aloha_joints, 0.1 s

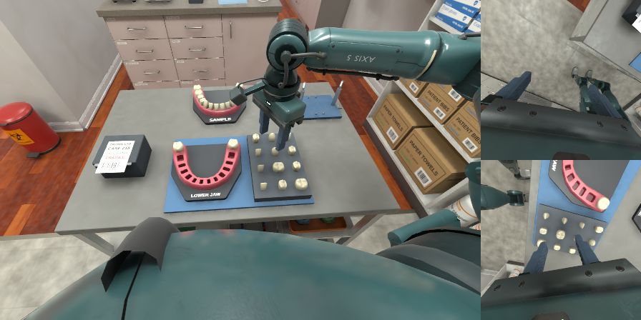R joints 86 54 -88 114 -93 90 -42, 414 -217 1040, 0 0 -100, 98 21 0, 54. L joints -3 110 7 107 110 -88 19, 366 443 1153, 0 0 -100, 0 -100 0, 110. Torso joints 486. Base. Head -20 52. Camera 100 -25 1407, 58 -21 -79, -34 -94 0
[-0.047, 1.912, 0.119, 1.871, 1.916, -1.532, 0.324, 1.00, 1.504, 0.943, -1.533, 1.997, -1.615, 1.570, -0.726, 0.49, 0.486, 0.000, 0.000, 0.000, -0.344, 0.903]

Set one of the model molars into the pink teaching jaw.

[-0.049, 1.913, 0.119, 1.871, 1.916, -1.532, 0.324, 1.00, 1.457, 0.995, -1.549, 1.991, -1.659, 1.527, -0.617, 0.44, 0.486, 0.000, 0.000, 0.000, -0.343, 0.903]
